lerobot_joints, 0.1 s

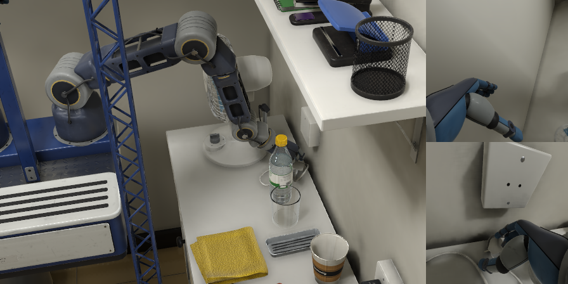R joints 109 63 12 105 -4 -30 40, 161 -717 60, 49 -30 -82, -63 -77 -10, 33, tips 12 8 104, 13 70 105, 5 36 62, -8 33 56. L joints 41 22 18 136 88 91 -91, 543 65 451, -19 -97 -15, -89 24 -40, 81, tips 13 10 103, 18 -89 104, 3 -89 105, -11 -90 102. Torso joints 644. Camera -1268 -312 1255, 79 -10 -61, -16 -98 -6
{"right_j1.pos": 108.6, "right_j2.pos": 62.7, "right_j3.pos": 11.6, "right_j4.pos": 105.2, "right_j5.pos": -4.3, "right_j6.pos": -30.4, "right_j7.pos": 40.1, "right_grip.pos": 41, "right_thumb_x.pos": 12.4, "right_thumb_y.pos": 7.8, "right_thumb_z.pos": 104.4, "right_index_x.pos": 12.9, "right_index_y.pos": 70.4, "right_index_z.pos": 104.9, "right_middle_x.pos": 5.2, "right_middle_y.pos": 36.1, "right_middle_z.pos": 61.9, "right_ring_x.pos": -8.3, "right_ring_y.pos": 33.4, "right_ring_z.pos": 55.7, "left_j1.pos": 41.1, "left_j2.pos": 22.0, "left_j3.pos": 17.6, "left_j4.pos": 136.4, "left_j5.pos": 88.3, "left_j6.pos": 91.4, "left_j7.pos": -91.5, "left_grip.pos": 100, "left_thumb_x.pos": 12.6, "left_thumb_y.pos": 10.3, "left_thumb_z.pos": 103.3, "left_index_x.pos": 17.8, "left_index_y.pos": -89.0, "left_index_z.pos": 104.3, "left_middle_x.pos": 3.3, "left_middle_y.pos": -89.5, "left_middle_z.pos": 105.3, "left_ring_x.pos": -10.6, "left_ring_y.pos": -90.1, "left_ring_z.pos": 102.1, "t1.pos": 643.6}

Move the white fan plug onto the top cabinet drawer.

{"right_j1.pos": 111.0, "right_j2.pos": 64.4, "right_j3.pos": 15.1, "right_j4.pos": 104.8, "right_j5.pos": 0.3, "right_j6.pos": -34.0, "right_j7.pos": 29.2, "right_grip.pos": 41, "right_thumb_x.pos": 12.5, "right_thumb_y.pos": 7.6, "right_thumb_z.pos": 104.4, "right_index_x.pos": 12.9, "right_index_y.pos": 70.6, "right_index_z.pos": 104.9, "right_middle_x.pos": 5.2, "right_middle_y.pos": 36.6, "right_middle_z.pos": 62.1, "right_ring_x.pos": -8.2, "right_ring_y.pos": 33.9, "right_ring_z.pos": 55.0, "left_j1.pos": 41.1, "left_j2.pos": 22.0, "left_j3.pos": 17.6, "left_j4.pos": 136.4, "left_j5.pos": 88.3, "left_j6.pos": 91.4, "left_j7.pos": -91.4, "left_grip.pos": 100, "left_thumb_x.pos": 12.6, "left_thumb_y.pos": 10.3, "left_thumb_z.pos": 103.3, "left_index_x.pos": 17.8, "left_index_y.pos": -89.0, "left_index_z.pos": 104.3, "left_middle_x.pos": 3.3, "left_middle_y.pos": -89.5, "left_middle_z.pos": 105.3, "left_ring_x.pos": -10.6, "left_ring_y.pos": -90.1, "left_ring_z.pos": 102.1, "t1.pos": 643.5}
